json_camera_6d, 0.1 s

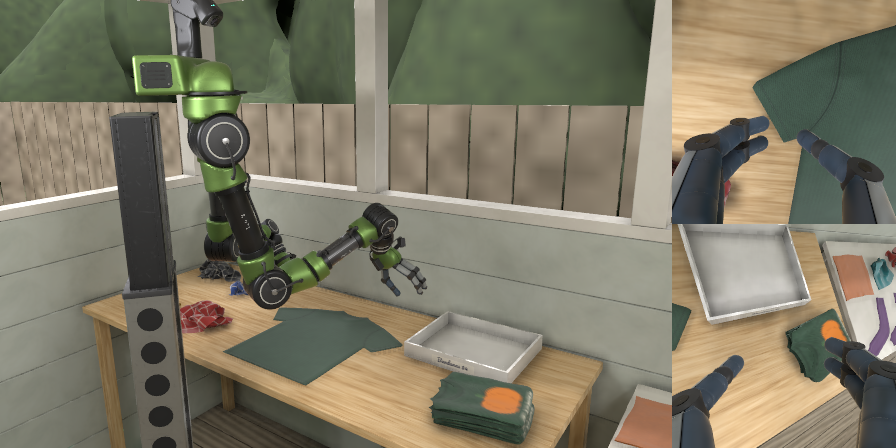R 204 185 1577, 57 80 18, 56 -22 -80, 85, tips 0 -52 146, 12 50 147, -12 50 147. L -201 254 2110, 2 97 25, 79 13 -59, 29, tips 0 22 144, 12 -24 146, -12 -24 146. Base. Camera 1659, -2 -97 -25
{"right": {"position": [0.204, 0.185, 1.577], "rotation": [0.601, -0.555, 0.575, 0.562, -0.219, -0.798], "gripper": 0.085, "thumb": [0.000, -0.052, 0.146], "index": [0.012, 0.050, 0.147], "middle": [-0.012, 0.050, 0.147]}, "left": {"position": [-0.201, 0.254, 2.110], "rotation": [0.607, -0.211, 0.766, 0.795, 0.132, -0.593], "gripper": 0.029, "thumb": [0.000, 0.022, 0.144], "index": [0.012, -0.024, 0.146], "middle": [-0.012, -0.024, 0.146]}, "base": [0.000, 0.000, 0.000]}

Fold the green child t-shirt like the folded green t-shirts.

{"right": {"position": [0.181, 0.192, 1.621], "rotation": [0.597, -0.555, 0.580, 0.595, -0.179, -0.783], "gripper": 0.065, "thumb": [0.000, -0.041, 0.146], "index": [0.012, 0.039, 0.147], "middle": [-0.012, 0.039, 0.147]}, "left": {"position": [-0.201, 0.257, 2.112], "rotation": [0.606, -0.211, 0.767, 0.795, 0.133, -0.592], "gripper": 0.027, "thumb": [0.000, 0.025, 0.145], "index": [0.012, -0.024, 0.147], "middle": [-0.012, -0.024, 0.147]}, "base": [0.000, 0.000, 0.000]}
